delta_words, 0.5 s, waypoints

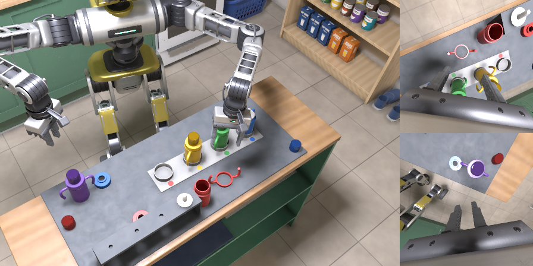R -404 952 710, 0 100 0, -31 0 -95, 25. L 124 1005 755, -10 98 -16, -99 -10 1, 73. Base. Camera 1185, 3 79 61, 100 -4 0

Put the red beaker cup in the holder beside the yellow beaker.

R right 0 tipaway 0 L left 69 down 48 near 123 tipnear 12 cw 31 tipright 3 B500500500
